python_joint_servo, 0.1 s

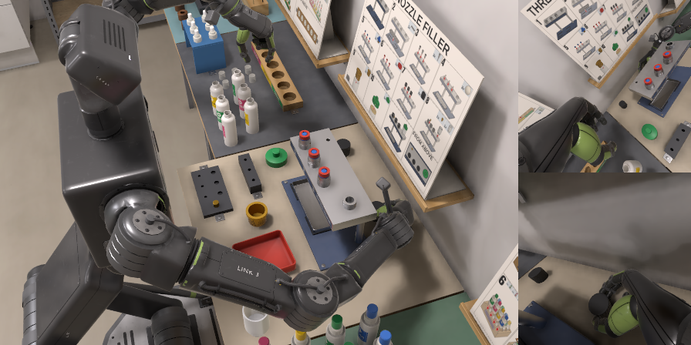R joints 62 26 -79 60 -78 35 -158, 601 -37 27, -25 67 -70, 97 18 -17, 38, tips 15 20 125, 24 72 125, 6 73 125, -10 40 66, -21 39 60. L joints 92 83 -64 125 92 -79 24, 392 304 316, 0 0 -100, -94 34 0, 21, tips 15 -22 124, 15 -72 126, 7 -43 74, -10 -41 66, -21 -39 59. Torso joints 385. Base. Camera 126 -814 1151, 15 66 -74, 96 -27 -5
right.servo_j([1.082, 0.454, -1.373, 1.047, -1.357, 0.613, -2.750])
right.gripper.move(0.038)
right.move_thumb(0.015, 0.020, 0.125)
right.move_index(0.024, 0.072, 0.125)
right.move_middle(0.006, 0.073, 0.125)
right.move_ring(-0.010, 0.040, 0.066)
right.move_little(-0.021, 0.039, 0.060)
left.servo_j([1.610, 1.440, -1.112, 2.182, 1.603, -1.385, 0.428])
left.gripper.move(0.021)
left.move_thumb(0.015, -0.022, 0.124)
left.move_index(0.015, -0.072, 0.126)
left.move_middle(0.007, -0.043, 0.074)
left.move_ring(-0.010, -0.041, 0.066)
left.move_little(-0.021, -0.039, 0.059)
torso.move(0.385)
base.move(0.000, 0.000, 0.000)

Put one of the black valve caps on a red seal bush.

right.servo_j([1.081, 0.453, -1.373, 1.045, -1.358, 0.613, -2.751])
right.gripper.move(0.023)
right.move_thumb(0.015, 0.021, 0.125)
right.move_index(0.024, 0.071, 0.125)
right.move_middle(0.006, 0.071, 0.126)
right.move_ring(-0.010, 0.040, 0.067)
left.move_middle(0.007, -0.044, 0.074)
